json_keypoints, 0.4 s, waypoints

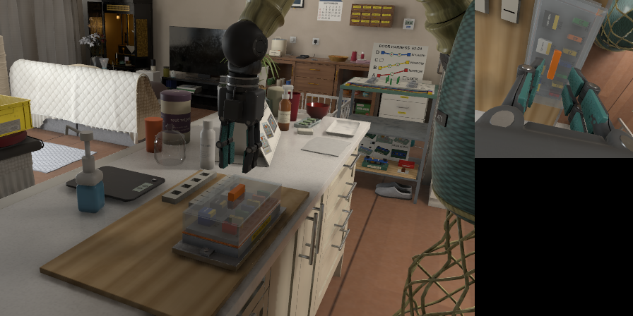R 638 142 180, 1 0 -100, -95 32 -1, 40. Base. Camera 566 990 472, 8 -94 -32, -99 -10 4
{"arm": {"points": [636.7, 141.7, 300.1, 666.1, 132.4, 180.3, 609.6, 151.7, 179.9]}, "base": [0.0, 0.0, 0.000]}

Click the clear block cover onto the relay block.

{"arm": {"points": [638.1, 141.8, 350.4, 666.9, 132.5, 230.6, 610.5, 151.9, 230.3]}, "base": [-0.1, 0.0, 0.000]}
